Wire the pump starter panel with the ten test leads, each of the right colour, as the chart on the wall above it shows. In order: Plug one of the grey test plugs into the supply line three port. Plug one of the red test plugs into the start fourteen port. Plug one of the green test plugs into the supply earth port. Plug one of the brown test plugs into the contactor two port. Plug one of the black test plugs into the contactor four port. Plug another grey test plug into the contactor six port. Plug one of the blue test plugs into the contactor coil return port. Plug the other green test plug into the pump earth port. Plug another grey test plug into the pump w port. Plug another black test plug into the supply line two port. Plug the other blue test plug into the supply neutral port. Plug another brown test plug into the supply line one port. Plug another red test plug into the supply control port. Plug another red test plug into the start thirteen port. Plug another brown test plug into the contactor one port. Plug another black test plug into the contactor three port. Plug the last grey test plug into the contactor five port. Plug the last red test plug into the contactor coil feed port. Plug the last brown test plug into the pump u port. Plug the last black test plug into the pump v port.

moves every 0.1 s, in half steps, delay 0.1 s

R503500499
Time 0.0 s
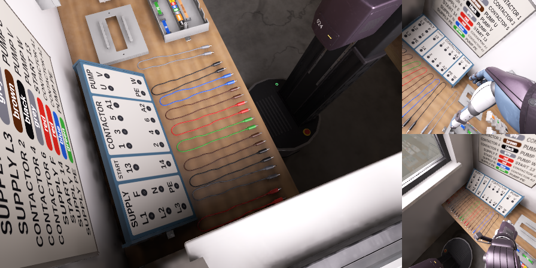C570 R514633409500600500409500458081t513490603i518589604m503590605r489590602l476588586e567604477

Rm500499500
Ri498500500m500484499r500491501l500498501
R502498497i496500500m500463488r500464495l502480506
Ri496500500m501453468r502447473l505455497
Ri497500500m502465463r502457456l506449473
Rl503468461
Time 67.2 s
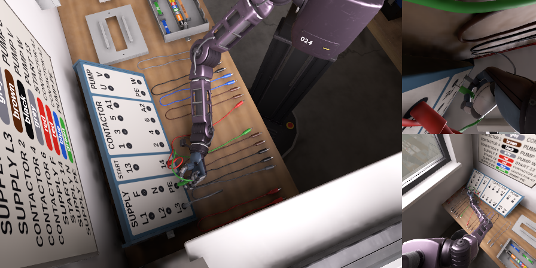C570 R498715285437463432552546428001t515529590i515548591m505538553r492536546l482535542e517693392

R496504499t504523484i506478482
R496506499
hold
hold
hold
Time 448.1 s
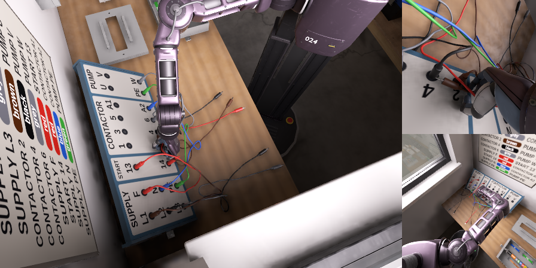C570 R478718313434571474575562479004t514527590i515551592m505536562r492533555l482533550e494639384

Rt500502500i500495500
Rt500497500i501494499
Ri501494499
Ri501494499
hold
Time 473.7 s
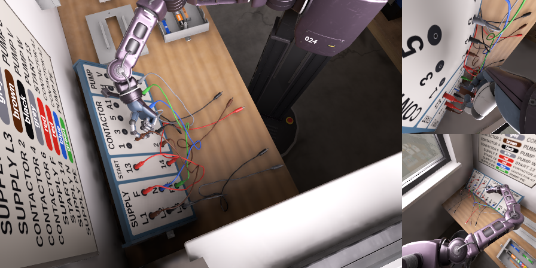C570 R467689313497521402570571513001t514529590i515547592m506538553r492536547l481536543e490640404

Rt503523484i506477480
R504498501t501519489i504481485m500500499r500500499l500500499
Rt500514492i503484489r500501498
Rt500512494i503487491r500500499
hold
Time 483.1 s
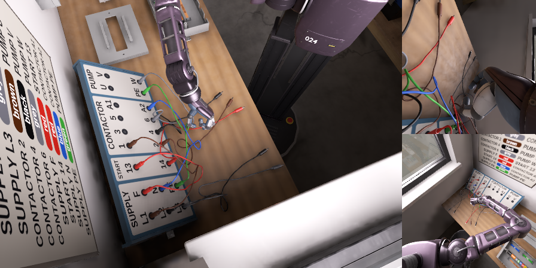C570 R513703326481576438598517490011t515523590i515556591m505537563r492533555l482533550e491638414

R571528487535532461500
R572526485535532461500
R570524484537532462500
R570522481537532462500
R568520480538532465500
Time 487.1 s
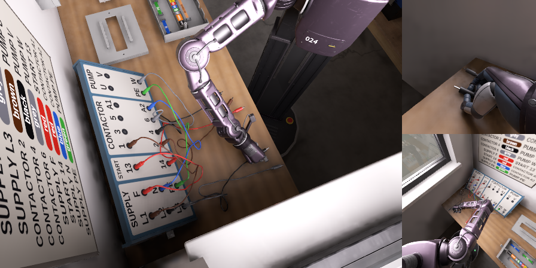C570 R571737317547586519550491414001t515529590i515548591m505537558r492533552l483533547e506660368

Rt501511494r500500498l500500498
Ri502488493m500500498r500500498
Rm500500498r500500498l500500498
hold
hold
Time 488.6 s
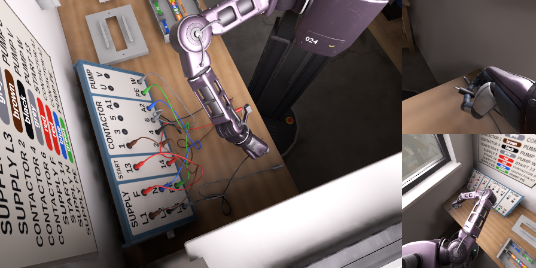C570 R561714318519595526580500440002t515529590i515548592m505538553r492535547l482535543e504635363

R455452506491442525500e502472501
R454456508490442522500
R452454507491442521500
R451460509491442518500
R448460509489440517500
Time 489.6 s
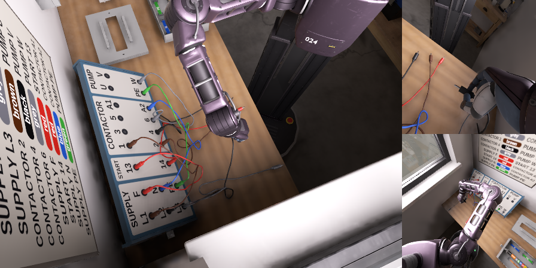C570 R532693321476597495592524531001t516529590i515548592m505538553r492536547l482535543e502622370

R427464516472446498500i505478482
R422464516467450495500i505479483m500500499
R419468518461456493500t502519487i505480485r500501499l500500499
R414470518455460492500t501517489i504482487
R414474518452466490500t501518489
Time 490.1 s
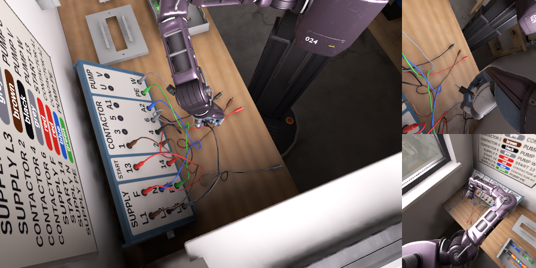C570 R510684324491589456571537559001t516529590i515548592m505538552r492537547l482535542e493622391

R415480516449474490500t502520487i505480484
R415486516446480491500t502522485i505478482
R416492514442486493500t503523484i506478481
R413496512440492496500t502521485i505479482
R411506508441496499500t502522485i505478482
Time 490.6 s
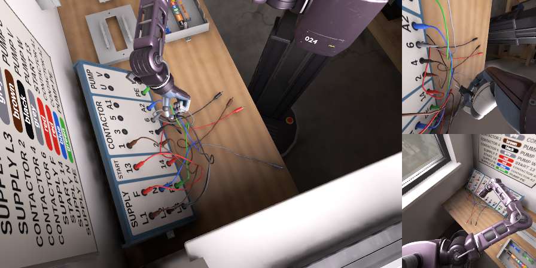C570 R489680327506559420566558548001t516529590i515548592m505538552r492537546l481535542e491632412

R408518504441500502500t502523484i506478481
R407532499452502504500
R407544491472504503500
R419550485489502502500
R438548481
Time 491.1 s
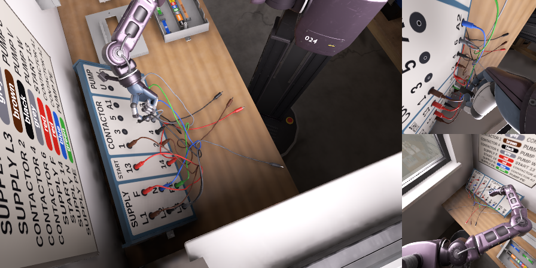C570 R465687326505530405566571526001t516529590i515548592m505538552r492537546l481535542e490637410

R464534486
R486516493
Rt502521485i505479482
Rt501517489i504482486
Rt500513493i503486490m500501499r500500499l500501499
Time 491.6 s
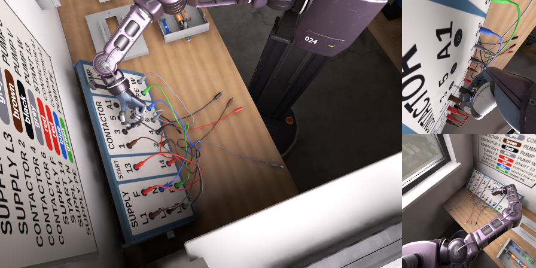C570 R460692324505530405565571526001t516529590i515548592m505538552r492537546l481535542e491639402

Rt500510494i503488492
Rl500500501
R504498501m500500501r500500501
R504496501
hold
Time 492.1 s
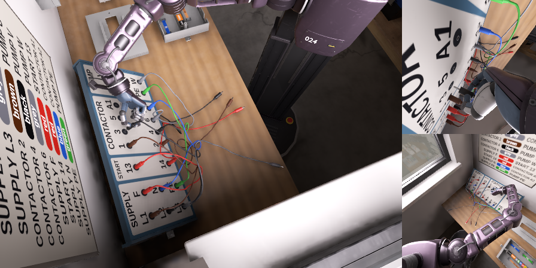C570 R460692324505530405565571526002t515528590i515548591m505539552r492537546l481535543e491639402

hold
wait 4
R502502501499500502500
R497506501499498502500
R496506499497498501500
R497504498
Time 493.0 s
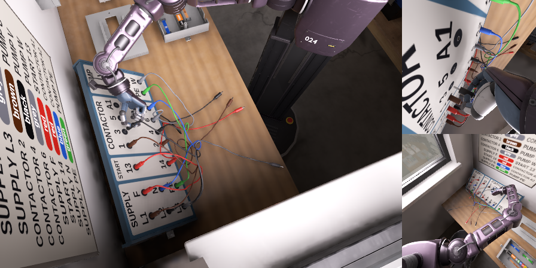C570 R460692324505530405565572526002t515528590i515548591m505539552r492537547l481535543e491639402

R499502497
R500502500
R500502500
R500502500
R498502499
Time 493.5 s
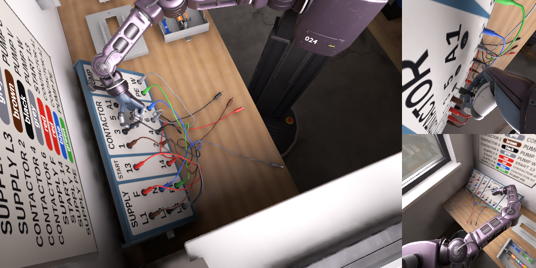C570 R459694323505529404565572525002t515528590i515548591m505539552r492537547l481535543e491641400

R498502499t501513494i503487492m500499500
R498504499t501515492i503485490
R498504499t502518491i504483488
R502498501t503520488i505481485
Rt504521487i505480484
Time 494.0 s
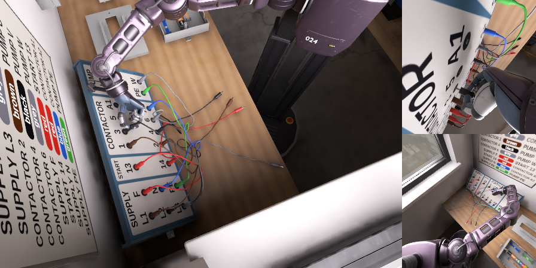C570 R459694323505529404565572525002t514528590i516548591m505538552r492537547l481535543e491641398

hold
hold
hold
hold
R498502499508508503500t504524484i506478481
R495506497514516507500t504526481i506476478
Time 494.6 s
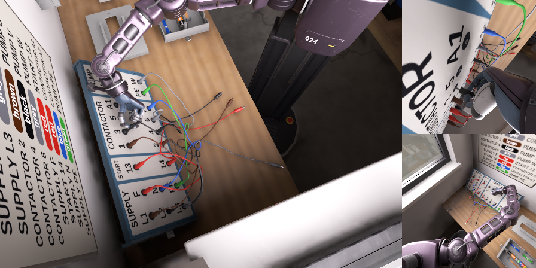C570 R459694323505529404565572525002t514529590i515548592m505538552r492537547l481535543e491641399

R490506493514516507500
R487506494509510504500
R484508495506506502500t505525482
R480510494503504502500
R477512492503504502500
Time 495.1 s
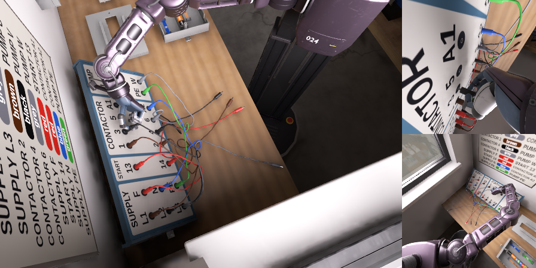C570 R457695322496537407565572526000t513531589i515550592m505538552r492537547l481535543e491640397

R475514491503504502500t506523483i507473476
R475514491
R475512491i507472478
R478514490501502503500
R481512492
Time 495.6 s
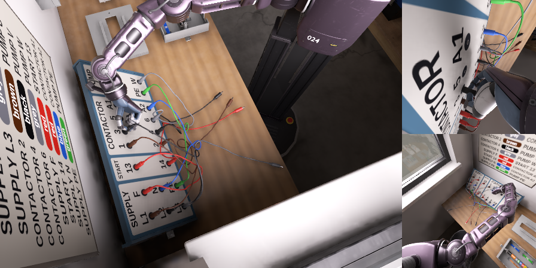C570 R455696322494539408565571526000t511534588i515553592m505538552r492537547l481535543e492641393

R494508498499500502500
R507504504497498501500
R509504504
hold
hold
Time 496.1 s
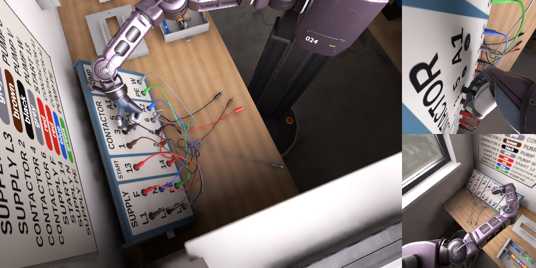C570 R455696322494537407565572525000t512533588i515552592m505538552r492537547l481535543e491640398

hold
R503502502500498500500
hold
hold
Rt503513492i503484491
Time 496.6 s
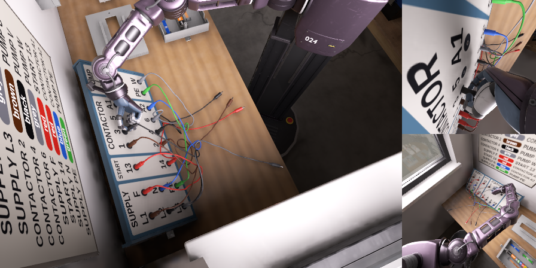C570 R456696322495537407565572525000t512532589i515551592m505538552r492537547l481535543e491640398

R506500502t500501500i500499500
R506498502t500498500i500503500
Rt500497500i499505500
R507498500t501494500i499505499m500499502r500500501l500500501
R508496503t501493500m500499506r500498505l501498504
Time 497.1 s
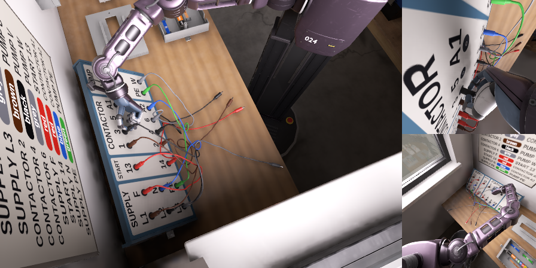C570 R456696322495537407565572526005t512528589i515554592m505538552r492537547l481535543e491639399

R508490510t502495501i500501500m500499507r500499503l500499503
R511484517t501498501m500499506r500498505l501498504
R528462523t501500501i500499500m500500504r500500503l500500502
R551442524m500501503
R580444517m500501502r500500502l500500501
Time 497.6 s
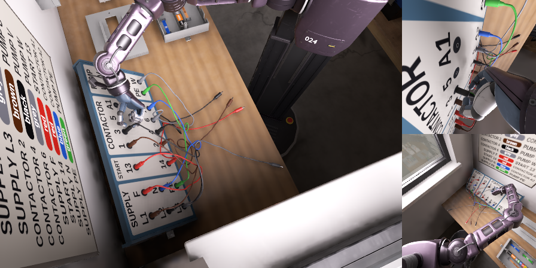C570 R459691325495538407565572526011t514523590i514556592m505536561r492535553l482533548e490636409

R601464507499502497500l500500501
R610494493499510487500r500499502l501499502
R611518485500520474500
R606536477503526463500
R600542475501530458500
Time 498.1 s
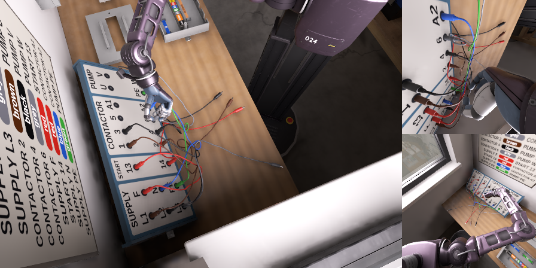C570 R481686326491538408572567520011t514523591i514556592m505537562r492534555l482533550e491636420

R596544475504530454500
R591544474505530453500
R590544473509528451500e493504460
R587544474511526450500
R583540473513524451500
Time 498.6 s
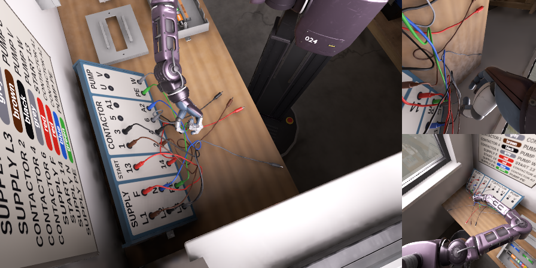C570 R504697319484546413594534500011t514523591i514556592m505537562r492534555l482533550e491638415

R583538473514524449500
R581532475519524450500
R579530475520522451500
R579526475525520452500
R576524476528520451500
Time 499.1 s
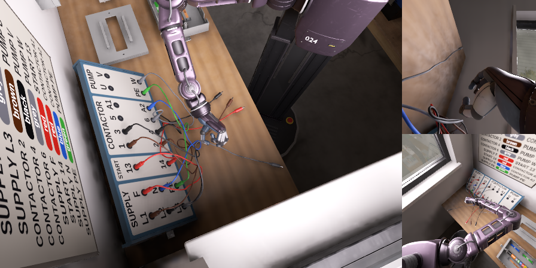C570 R526708313492566425597489479011t514523591i514556592m505537562r492534555l482533550e491646401

R572520478531520453500
R569518479533520457500
R568516480538522458500
R566514479538522460500
R564512480540522462500
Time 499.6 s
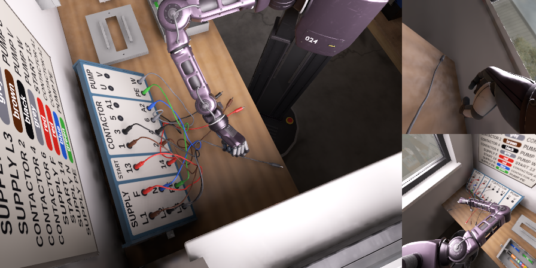C570 R544714308510585448581463455011t514523591i514556592m505537562r492534555l482533550e494650388

R560508482541522463500
R559506484544524467500
R558506485545524468500
R555506486544526469500
R552506486546528470500
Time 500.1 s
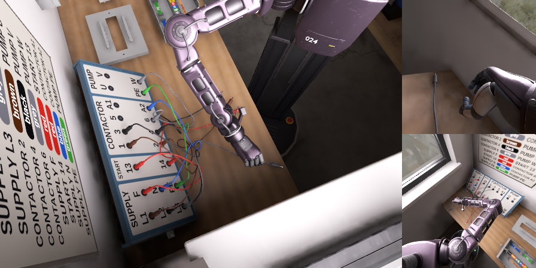C570 R558716305527593475560463429011t514523591i514556592m505537562r492534555l482533550e498648376

R551506488545528472500
R547508490545528475500
R543516493540528479500
R537524495533524483500
R523520498519514489500
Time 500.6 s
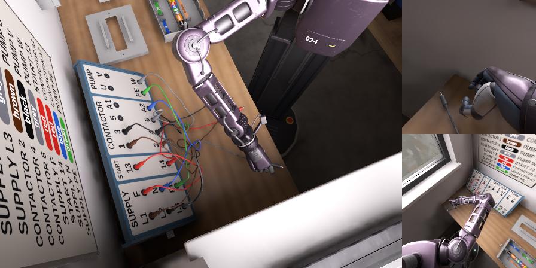C570 R572719302548588503531486406011t514523591i514556592m505537562r492534555l482533550e506647362

R509508501508506496500
hold
hold
hold
R510504507500512500500
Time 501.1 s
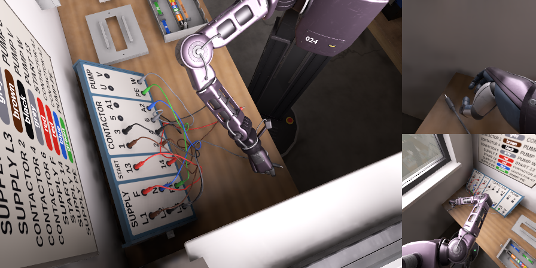C570 R573721302551586506526491404011t514523591i514556592m505537562r492534555l482533550e506648362

R514508512500528500500
R514512514500536500500
R512512510499538502500
R517516507499538502500
R519520503499538502500
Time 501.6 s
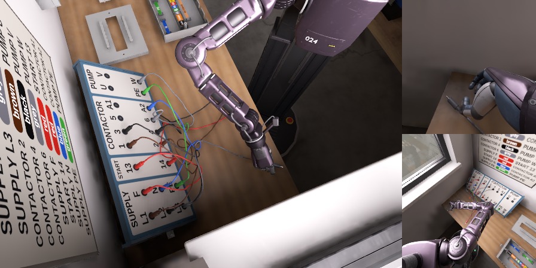C570 R576724305550586494502492400011t514523591i514556592m505537562r492534555l482533550e506669374

R522524503498538499500
R524530504498536499500
R526538505498528499500
R522542503500518500500
R515542503
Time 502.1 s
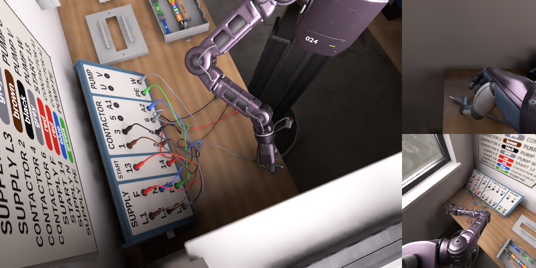C570 R580730305547586480475491404011t514523591i514556592m505537562r492534555l482533550e514683379

R509534501499504502500
R504520501
R504506501500500500500
R502500501
Rt500505500i501495500
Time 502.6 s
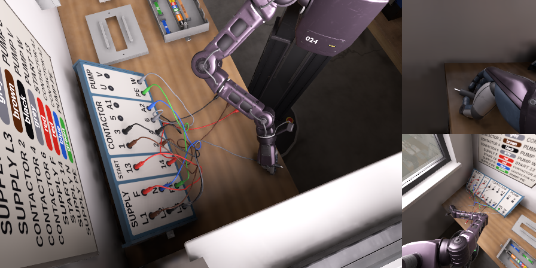C570 R582737305546586478471491405011t514523591i514556592m505537562r492534555l482533550e518688380

hold
Ri500495500
Ri500495500
Ri500495500
Rt501501498i501496498
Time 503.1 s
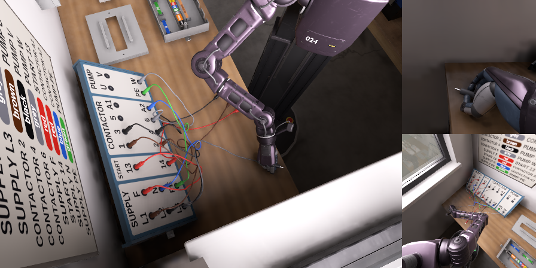C570 R582737305546586478471491405003t514528591i515550592m505537562r492534555l482533550e518688380

Rt501510494i502489493m500500498r500500498l500501498
Rt502518488i504483487m500500497l500500498
Rt503520487i505482486r500500497
Rt503520488i505481487m500500497l501500498
Rt502516492i504484490r500500498
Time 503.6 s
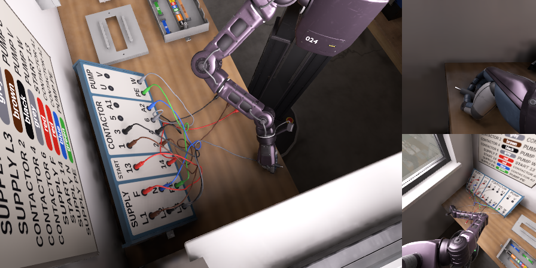C570 R582737305546586478471491405001t515529589i515548591m505537559r492534553l482533548e518688380

Rt500511495i502488494m500500497r500500498l501501498
Rr500500498l500500498
Rt501511494m500500497r500500498l500500498
hold
Ri499488492m500500498r500500498l500501498
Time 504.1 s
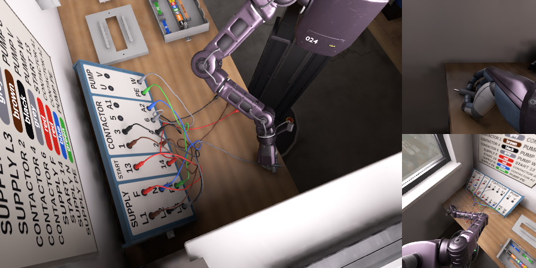C570 R582737305546586478471491405002t514528590i518548592m505537556r492534550l482533545e518688380

R501502498
hold
Rt503512494m500501499r499501499l500501499
hold
hold
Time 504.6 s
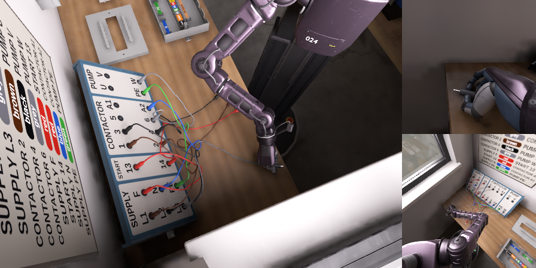C570 R582737305546586478471491405002t514528590i518548592m505537554r492534548l482534543e518688380

hold
R497472501r500501499
R491442503498498503500e471468493
R480420508491486513500
R468416515486474524500t503513493i500487491r500501500
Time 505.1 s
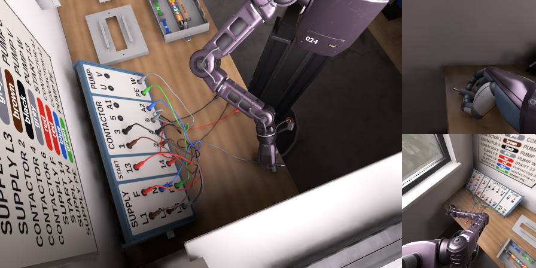C570 R581732305546586478472491405002t515528591i518548592m505538553r491535547l482535543e515685379

R457418517482466534500t503516491i500485489
R452428521480462537500t504518489i502483487
R450438522479462539500t503520487i503482486
R449446523476462539500t503522485i504480484
R446450524476462539500i505481485
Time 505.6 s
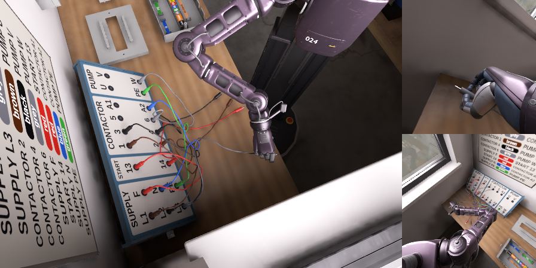C570 R569713309527593474504472404002t517528590i516547592m505538553r492536547l482535542e502669383

R443454525475464538500t502517490i504484489m500500499r500501499e464432548
R443456525474466540500t501512493i503488492m500501498l500501499
R442460526474466540500t500511494i502489493m500500499
R441462528474466540500
R438464529471466541500l500499501
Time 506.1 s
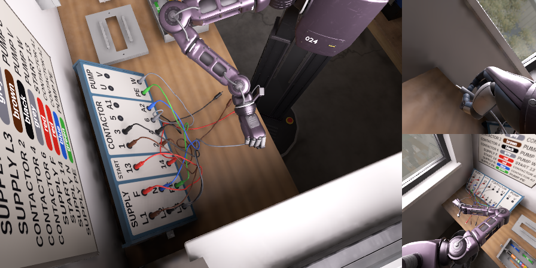C570 R554702315505591458544460419002t517528590i516548592m505538552r492537546l482536542e493653395

R436466527471468541500
R435468526471470541500t502513493i500487491m500500501
R432470527470472542500t502512494i499488492
R432472527470472542500
R429472527470472542500i502489493r500499500
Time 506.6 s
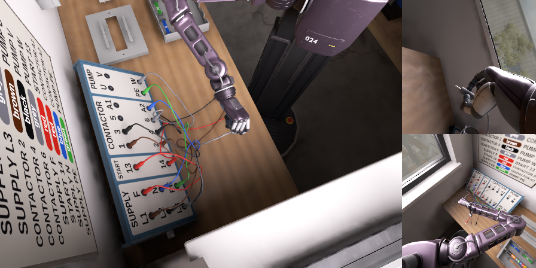C570 R535692322488574433579466449002t516528590i516547592m505538553r492537546l481535543e491641417

R426472525471474543500
R425476527473476544500
R424478529475476546500
R420478526475474546500
R419480525476476547500
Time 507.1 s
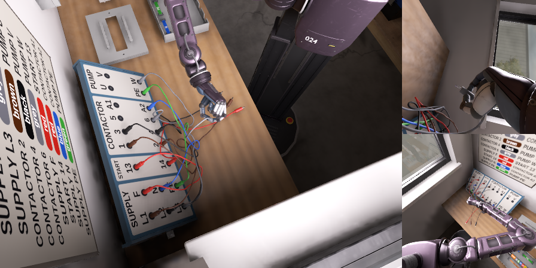C570 R517686328482552416595487472002t516528590i515547592m505538553r492536546l481535543e494638430

R417482524480476549500
R415484523484476549500
R412488521487476552500
R411490518490476551500t501513493i503488492
R410496517497476551500t501516491i503486490
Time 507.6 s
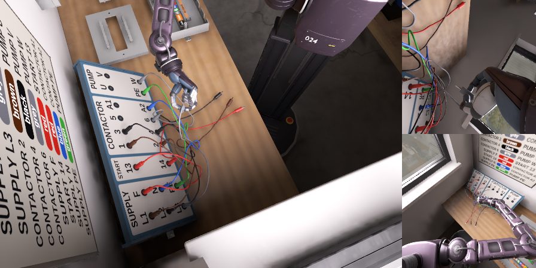C570 R496681334485529406596525493002t516528590i515547592m505538553r492536546l481535543e496636436

R407502513500476550500t502518489i504484488
R404512508506478549500t502520487i504482486
R401520504508480546500t502522485i505480484
R404534496506486530500t503524483i506478481
R411544489503494514500
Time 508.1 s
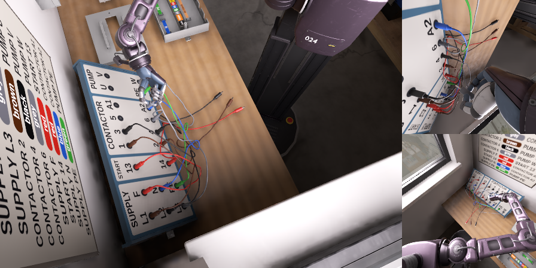C570 R472682337494525403577563512002t516528590i516548592m505538553r492536546l481535543e493637429

R431546485
R452540485
R476526489
hold
Rt501520487i505481485m500500499r500501500
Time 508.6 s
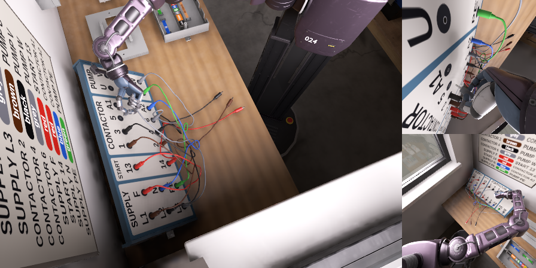C570 R456692335496526404573567515001t517529590i515548592m505538553r492536546l481535543e491641413

Rt500515491i503485489r500501499l500501499
Rt499511494i502489493
hold
Rl501500500
hold
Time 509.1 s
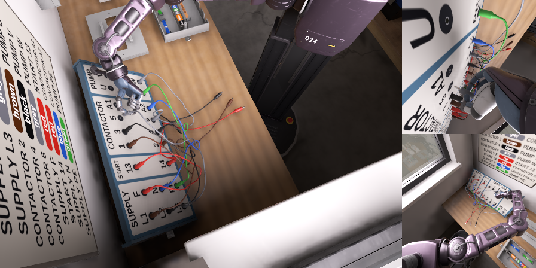C570 R456692334495526404573567515002t515528590i518548592m505538552r492537546l481536542e491641413

Rt502511494i499488492m500500501r500500501l501499501
hold
hold
hold
hold
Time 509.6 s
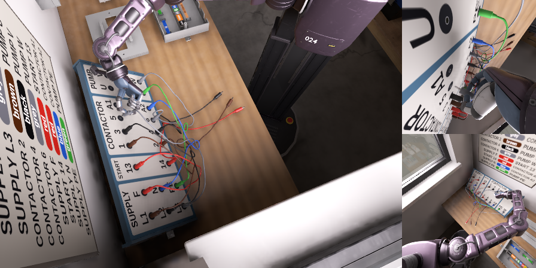C570 R456692334495526404573567515002t515528590i517548592m505538553r492537547l482535543e491641413

hold
hold
hold
R500500500499500502500
R496504499497500508500
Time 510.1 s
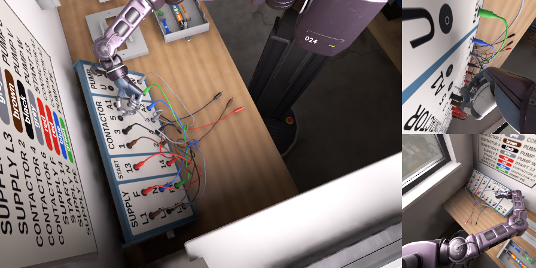C570 R456692334495526404573567515002t515528590i517548592m505538553r492537547l482535543e491641413

R494506498495500511500
R496506499
R497504498498500503500
hold
R499502497
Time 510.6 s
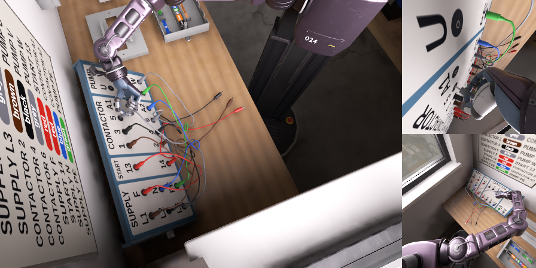C570 R454693334494523403569571513002t515528590i517548592m505538553r492537547l482535543e491642412

R498504499t502512494
R503500499t503512494
R502498501t503515492i502485490
hold
hold
